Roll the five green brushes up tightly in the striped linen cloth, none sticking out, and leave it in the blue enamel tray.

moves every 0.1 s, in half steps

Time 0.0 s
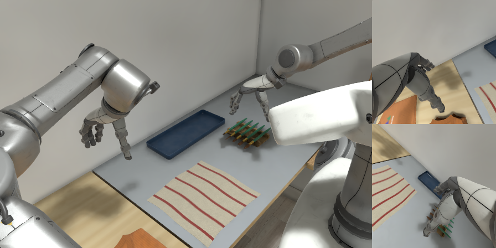C532 R546632469500600500416500554104t509490633i525612635m507613635r489613631e632540415 L447617411500600500584500446104t509510633i525388635m506387635r489387631e434565317

R501498497 L501498497
B499496498
B495486494
L504498498 B489472488
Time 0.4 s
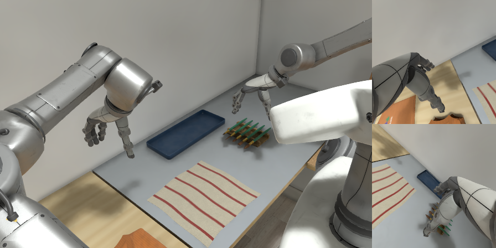C532 R550631471501600500416501555104t509490633i525612635m507613635r489613631e635540416 L450617414501600500584500445104t509510633i525388635m506387635r489387631e436565320

B484460482
B481452478
B479448477
B479449477
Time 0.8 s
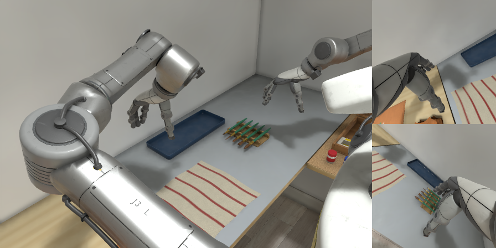C532 R580632485500600500420500560104t509490633i525612635m507613635r489613631e658541423 L477617435500600500580500440104t509510633i525388635m507387635r489387631e454565339

B482454479
B486463483
B490474488
B495488494
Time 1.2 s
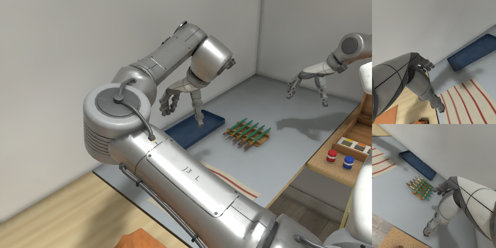C532 R600632492500600499423500564104t509490633i525612635m507613635r489613631e677540428 L494617447500600499577500437104t509510633i525388635m507387635r489387631e469565354

hold
hold
hold
hold
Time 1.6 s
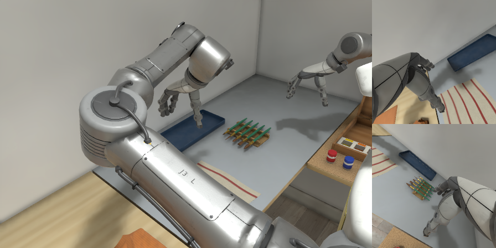C532 R599631492500600500423500564104t509490633i525612635m507613635r489613631e678540428 L494617446500600500577500436104t509510633i525388635m506387635r489387631e470566354

hold
hold
hold
hold
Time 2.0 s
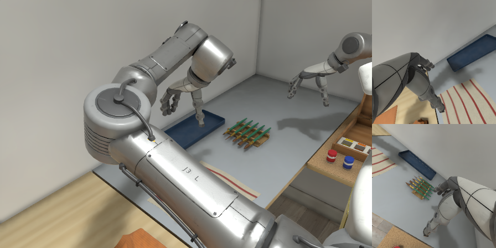C532 R600632492500600500423500564104t509490633i525612635m507613635r489613631e679540428 L495617447500600500577500436104t509510633i525388635m506387635r489387631e470565355

hold
Lr500507501
Lr499535497
Li501500500r500565471
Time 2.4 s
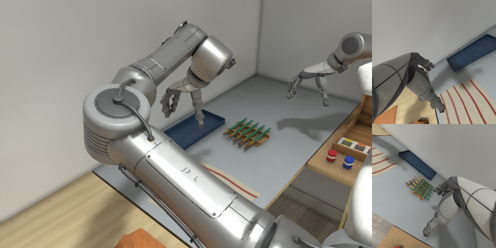C532 R600632492500600500423500564104t509490633i525612635m507613635r489613631e679540428 L495617447500600500577500436104t509510633i525388635m506387635r488410631e470565355

Lr500558448
Lr503531446
L501498497r501507467
hold
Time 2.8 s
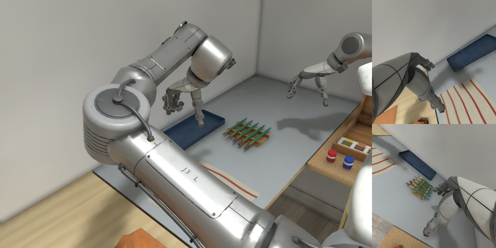C532 R600632492500600500423500564104t509490633i525612635m507613635r489613631e679540428 L495617447500600500577500436104t509510633i526388635m506387635r489456575e470565355

hold
Rm500499500 Lr500500499
Ri498500500m499487501r500493501
Ri495500500m498454486r499465497
Ri493500499m499442464r500435471
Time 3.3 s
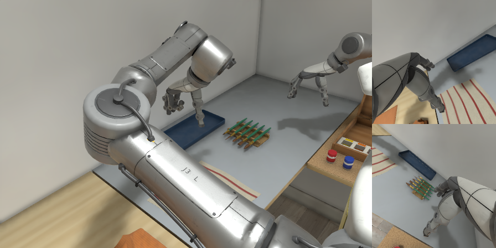C532 R600632492500600500423500564097t509490633i523612635m505594635r488601632e679540428 L495617447500600500577500436104t509510633i526388635m506387635r489457571e470565355

Ri494500499m501452451r500442448
Rm502479463r503469446
Rm501494483r501493467
Ri499500500m501498493
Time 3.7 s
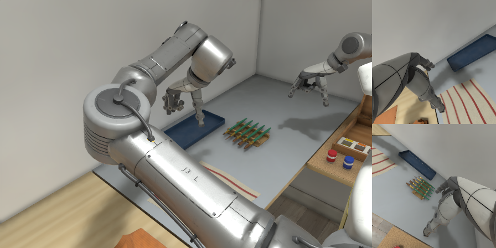C532 R600632492500600500423500564074t509490633i517612634m506548587r489544578e679540428 L495617447500600500577500436104t509510633i526388635m506387635r489457571e470565355

Rm500500495r500500497
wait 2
Rm500500499
hold
L500500496501498497500
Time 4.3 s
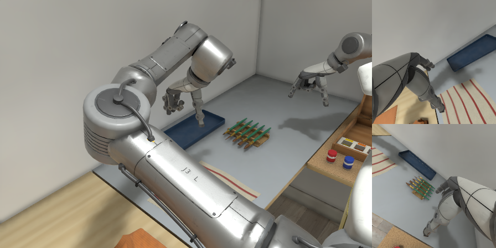C532 R600632492500600500423500564074t509490633i516612634m507547580r489544572e679540428 L495617447500600500577500436104t509510633i526388635m506387635r489457571e470565355

L498504494502492495500
L497508493504486488500e497502499
L494514491505478481500e497502497
L492518490505468476500e493506494
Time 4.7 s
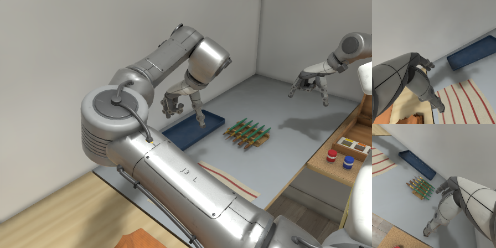C532 R600632492500600500423500564073t509490633i516612634m507547580r489544572e679540428 L495619446508600502583495444104t509510633i526388635m506387635r489457571e469566354

L488524487506460472500e493506494
L487526488508452467500e489506489
L484528487508442462500e488508487
L481528484509432458500e486510486
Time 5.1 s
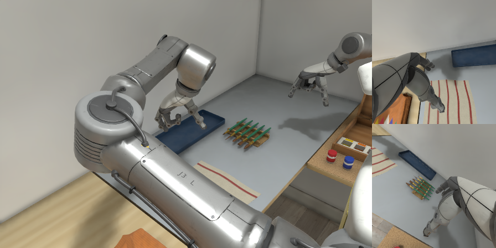C532 R600632492500600500423500564073t509490633i516612634m507547580r489544572e679540428 L493625445529595514594475475104t509510633i526388635m506387635r489457571e467567351

L474530483508424456500e484510483
L467530483506416457500e484510481
L462532481503408455500e484512481
L457530479503402454500e483512479
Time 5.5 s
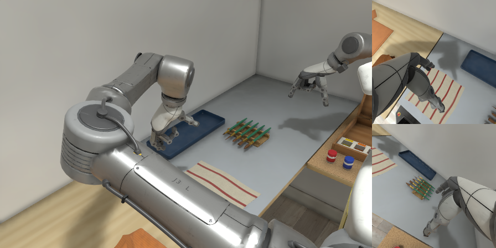C532 R600631492500600500423500564073t509490633i516612634m507547580r489544572e679540428 L488630443541583537584450521104t509510633i526388635m506387635r489457571e463569347

L452530477500394452500e482514477
L446530473496388454500e483510474
L441530468493384455500e483510474
L438530465488382455500e481518475
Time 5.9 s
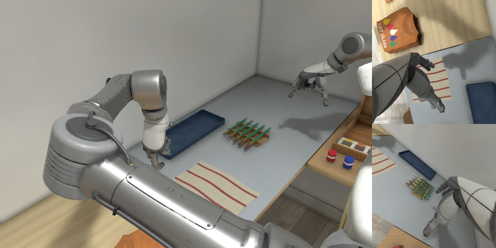C532 R600632492500600500423500564073t509490633i516612634m507547580r489544572e679540428 L475637439521571567515430570104t509510633i526388635m506387635r489457571e459570340

L439530462486382456500e481520475
L438530460483382457500e485514474
L441526457481384458500e485512474
L445524455478386457500e486512476
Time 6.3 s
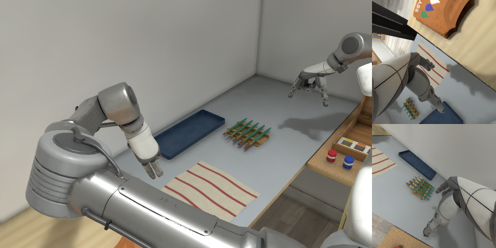C532 R600632492500600500423500564073t509490633i516612634m507547580r489544572e679541428 L461644431486578561436446555104t509510633i526388635m506387635r489457571e456573334

L448522457476390458500e486514477
L451518459477398460500e488512477
L455514464479404463500e489512472
L459510467479410465500e489512474
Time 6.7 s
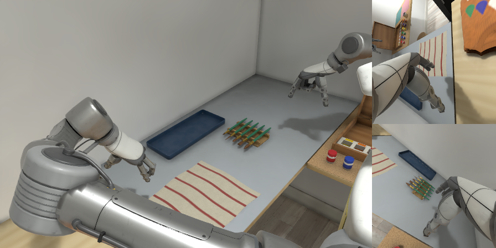C532 R600632492500600500423500564073t509490633i516612634m507547580r489544572e679541428 L450649422476592530403476496104t509510633i526388635m506387635r489457571e453575328

L464508469480418467500e491510478
L467506472483428468500e492508481
L471506477486438471500
L474502483488448477500
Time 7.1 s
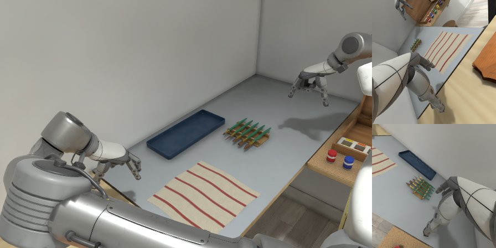C532 R600632492500600500423500564073t509490633i516612634m507547580r489544572e679541428 L443651416489599507416495446104t509510633i526388635m506387635r489457571e451576324

L479500485491460482500
L485500489492470486500
L491500493496480491500
hold
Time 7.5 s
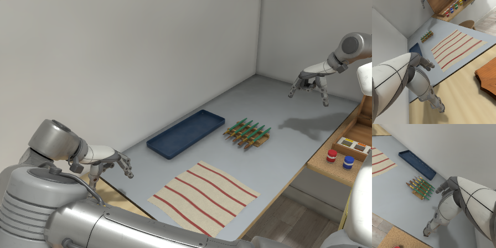C532 R600632492500600500423500564073t509490633i516612634m507547580r489544572e679541428 L440651413499600500430499428104t509510633i526388635m506387635r489457571e450577321

L500498496500498500500
L500498496
hold
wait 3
L502498495
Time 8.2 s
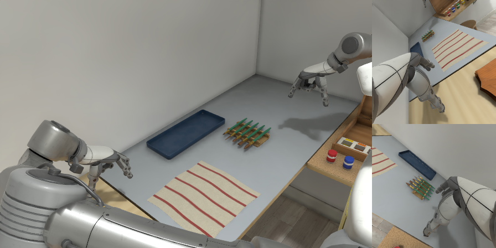C532 R600632492500600500423500564073t509490633i516612634m507547580r489544572e679541428 L440651413500600499431499427104t509510633i526388635m506387635r489457571e450577321

hold
hold
L501498497
hold
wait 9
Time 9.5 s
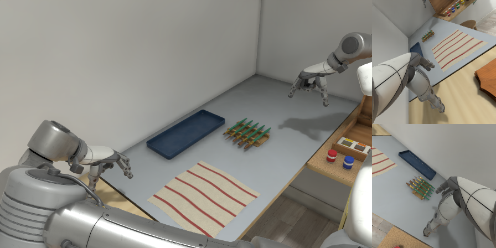C532 R600632492500600500423500564073t509490633i516612634m507547580r489544572e679541428 L440651413499600500431499428104t509510633i526388635m506387635r489457571e450577321

R490508502501500502500t501505501i500492502 L510504504t501495501i500504501m500503500
R479518506504502505500t501508501i500488502 L522512511t501492501i500507501m500507500
R471524509505502507500t502511501i500486501 L528518517t502489500i500510500m500510500
R471526509507502506500t502511500i500489499e471498534 L528518517t502489500i500510500m500511500
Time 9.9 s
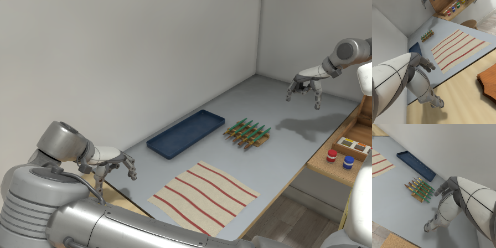C532 R595636494497600502424496564057t510500634i516598636m507547580r489544572e677541433 L444654416499600499431499427087t510500634i526397636m506396635r489457571e451578323

R467528509507502506500t502509500i500491496e462496539 L532520519t502490500i500510500m500511500
R461532510507502508500t502509496i500491492e460502544 L537522522t502491500i500510500m500511500
R460534512507502508500t502509493i500490490 L540524525t502490500i500510500m500511500
R460536514507502508500t502510490i500490492 L541524526t502489500i500510500m500511500
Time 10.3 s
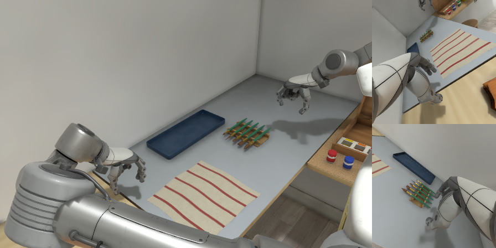C532 R587643498493600506425490565037t513513629i516585626m507547580r489544572e669541441 L452659421499600499431499428062t512488634i526410636m506410635r489457571e451580327

R460536514508502510500t503510491i501490495 L541524526t502490500i500510500m500511500
R460536514508504510500t502510495i501490499e474532552 L542524524t502490500i500511500m500511500
R460536514508504510500t501509498i501490500 L542526524t501491500i500511499m500510500
R460536512509502507500i500495500 L540526523t501493500i500506499m500505500
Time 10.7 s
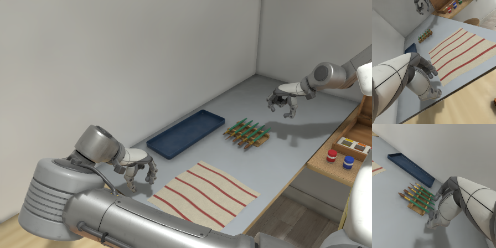C532 R578651501487598512427482566020t515524623i517573624m507547580r489544572e663547451 L460665427499600499431499428037t514476634i526423635m506423635r489457571e453582332

R458536513510502509500t501504500i501495500 L538528524t500498500i500504500m500504500e511512532
R460536512508502510500t501503500i501496500 L538530524t500501500i500499500m501500500e511516532
R466540512507502508500t501504500 L534534521t500496499i500503500m500504499r500500499
R473542509507502506500t501505500 L528536515t500500501i500501500m500501500r501500500
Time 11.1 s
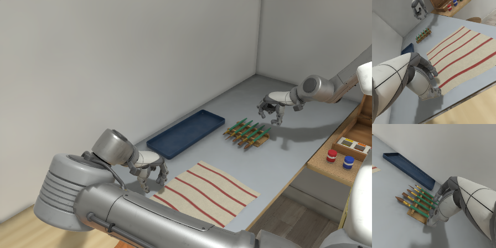C532 R570660505482597517429476566013t516528623i519569624m507547580r489544572e659557461 L468672433499600499431499428032t515474634i526425635m507426635r489457571e455585338

R479544506504502505500t501505500 L520540511t500498500m500501500
R481544506504500505500t500502499i500497499r500500499 L516542508t500492498i499504499m500504499r500499498
R487540501t500505498i500494497m500500498r500500498e460524525 L511538506t500499500i500499500m500499500r499500500
R492534497t500502500i499500500m500500501r500500499e460512518 L508530503i500499500
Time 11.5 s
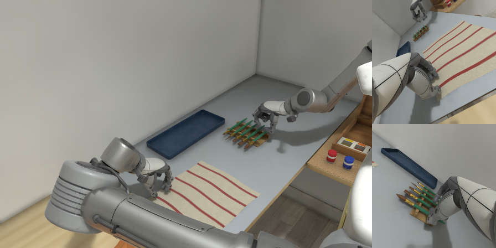C532 R566669506481596519430473566008t517532622i519566623m507547580r489544571e654565467 L471680435500600499431499428025t515469633i525428635m507428634r489456570e456591342

R497526497501500502500m500500501e471510514 L504524500
R501520497r500500501e477512512 L503520497r500500501
R501512497i500501500 L501512497t500501500
L501512497
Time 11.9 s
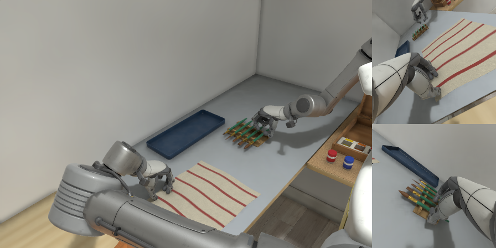C532 R566674506480596519430472566008t517534622i518568624m507547580r489544571e649566469 L471683435499600500431499427031t515473634i525426635m507426635r489457571e456594343

R499502498 Li500499501
hold
Li500498501
R499496498 Lm500499501
R499498498 Li500497501
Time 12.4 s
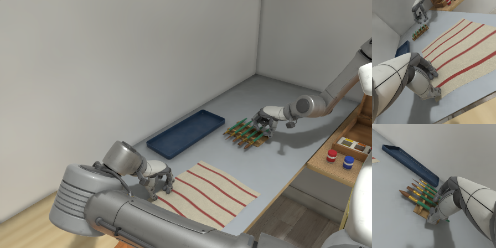C532 R566674506480596519430472566008t517534622i518568623m507547580r489544571e649567469 L471683435500600500431500427031t515474634i525427635m507426635r489457572e456594343

R495512498 L498506496
R491526499e444498512 L498502496i501496501
R489532500499500498500e417488512 Lm501499501
R492526501e415484509 L500502496
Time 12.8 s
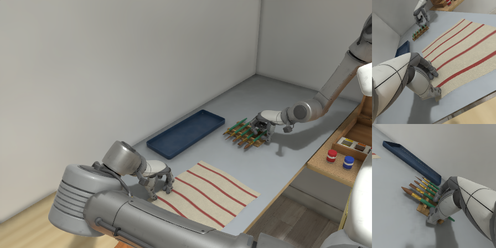C532 R564680507480596519430473566008t517534622i518568623m507547580r489544571e640566471 L471683435500600500431500427031t515473634i526426635m507425635r489457572e456594343

R497512499e446490505 Li500496501
R501502497e475496502
hold
L501502497
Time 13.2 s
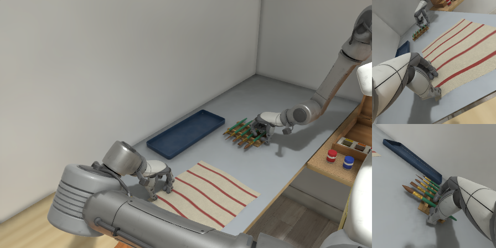C532 R564681507480596519430473566008t517534622i518568623m507547580r489544571e633564471 L471683435500600500431500427032t515473634i525425636m507425636r489457572e456594342

Lm499499500
hold
R498496496
R500494496 Li500498500
hold
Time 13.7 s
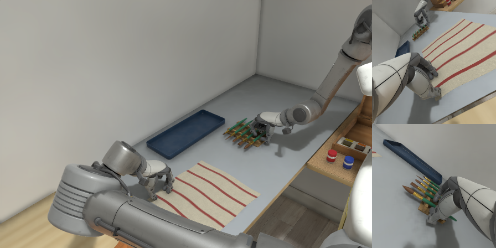C532 R564681506480596519430473566008t517534622i518568623m507547580r489544571e633564471 L471683435500600500431500427032t515473634i526425636m507425636r489457572e456594343

hold
Lm500500499
R499498498 Li501499500
Rt500504500i500497500
Rt501505500i500495500
Rt501505500 Lm500500501
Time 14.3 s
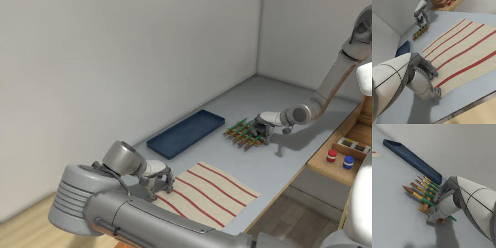C532 R564681507480596519430473566003t517537622i518565624m507547580r489544571e633564471 L471683435500600500431500427032t515473634i526425635m507425635r489457572e456594343

Rt501505500i501495500
Rt501505500i501495500
Rt501505500i501495500 Li499500500
Rt500501500i500499500
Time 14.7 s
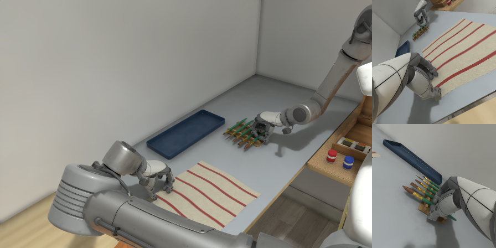C532 R564681506480596519430473566000t518541623i519561625m507547580r489544571e633564471 L471683435500600500431500427032t515473634i526425635m507425635r489457572e456594343

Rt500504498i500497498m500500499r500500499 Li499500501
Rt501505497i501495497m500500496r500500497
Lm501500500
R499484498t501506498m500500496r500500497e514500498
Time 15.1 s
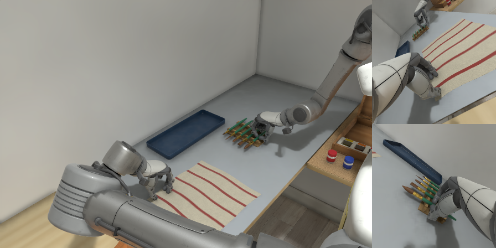C532 R564681506480596519430473566000t518541622i519561624m507547577r489544569e633564471 L471683435500600500431500427032t515473634i525425636m507425636r489457572e456594343

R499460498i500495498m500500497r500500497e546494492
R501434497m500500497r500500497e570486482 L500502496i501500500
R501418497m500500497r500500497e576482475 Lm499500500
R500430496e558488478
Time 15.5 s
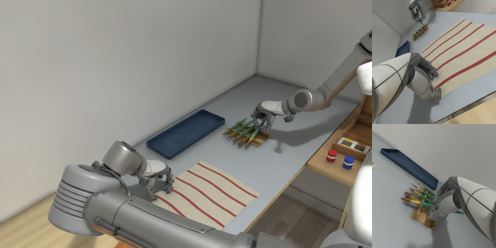C532 R564667507480596519430473566000t518542622i519562624m507547573r489544565e647561467 L471683435500600500431500427032t515473634i526426636m507425635r489457572e456594343

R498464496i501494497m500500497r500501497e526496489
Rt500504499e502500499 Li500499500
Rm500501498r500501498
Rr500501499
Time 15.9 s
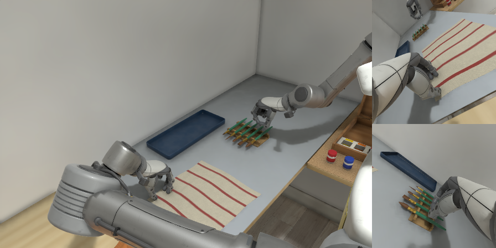C532 R564665507480596519430473566000t519545621i519558622m507548570r489545562e650560466 L471683435500600500431500427032t515473634i526426635m506425635r489457572e456594343

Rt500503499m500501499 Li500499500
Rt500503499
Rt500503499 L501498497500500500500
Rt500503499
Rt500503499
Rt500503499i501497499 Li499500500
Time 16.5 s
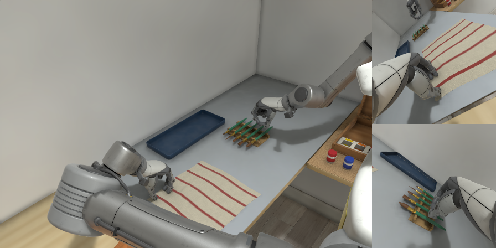C532 R564665507480596519430473566000t519546621i520558623m507548570r489545562e650560466 L471683435500600500431500427032t515473634i526425635m506425635r489457572e456594343

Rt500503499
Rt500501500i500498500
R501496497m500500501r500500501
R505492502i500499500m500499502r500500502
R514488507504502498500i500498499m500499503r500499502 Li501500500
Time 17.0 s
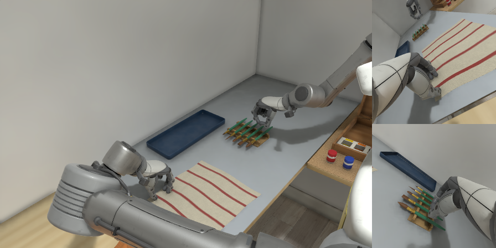C532 R565664507481596519430473566000t519545622i519559624m507548571r489545563e651560466 L471683435500600500431500427032t515473634i525425635m506425635r489457572e456594343

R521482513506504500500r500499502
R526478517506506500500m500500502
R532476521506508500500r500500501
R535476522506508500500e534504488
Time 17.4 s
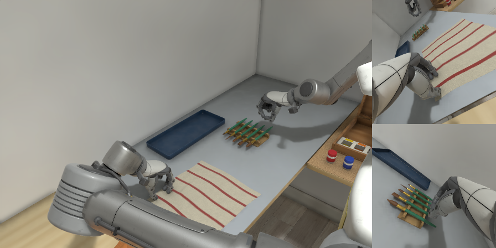C532 R570660512482595524433470568000t519545622i519558623m507547573r489545565e656560463 L471683435500600500431500427032t515473634i526425635m506425635r489457572e456594343

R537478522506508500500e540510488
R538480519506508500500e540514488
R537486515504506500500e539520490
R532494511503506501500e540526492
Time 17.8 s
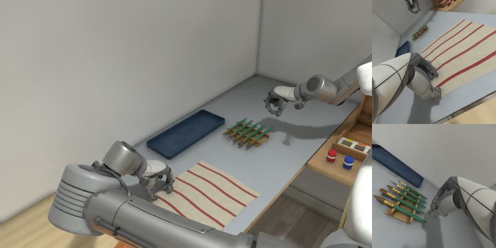C532 R578658517483594528436468570000t519545622i519558623m507547573r489545565e666563461 L471683435500600500431500427032t515473634i526425635m506425635r489457572e456594343

R525500503e537534496
R516508496500502500500e534540499
R505514491498500501500e529546503
R497518486496498502500e520548507
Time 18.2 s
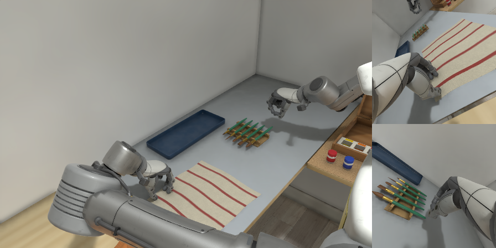C532 R580660517482595527438468571000t519545622i519558623m507547573r489545565e672570460 L471683435500600500431500427032t515473634i526425635m506425635r489457572e456594343

R488520481494496502500
R480520478494494500500e510550513
R475518476496492500500e506548515
R469516476496492500500e500542517
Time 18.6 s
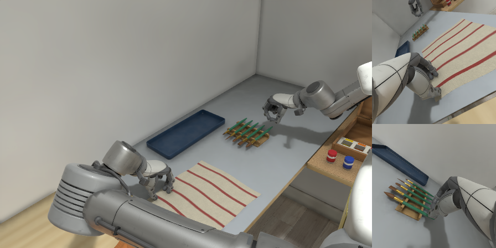C532 R576664513481595523435470570000t519545622i519558623m507547573r489545565e675578462 L471683435500600500431500427032t515473634i526425635m506425635r489457572e456594343

R473518476496492500500e493534516
R474512478497492499500
R480508482497494499500
R488504487498496501500
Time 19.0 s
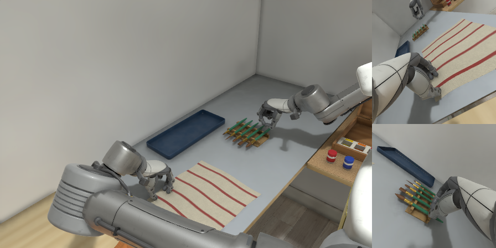C532 R570668509480596519431473567000t519545622i519558623m507547573r489545565e673584465 L471683435500600500431500427032t515473634i526425635m506425635r489457572e456594343

R494500491
hold
hold
hold
R499506498m500500501r500500501
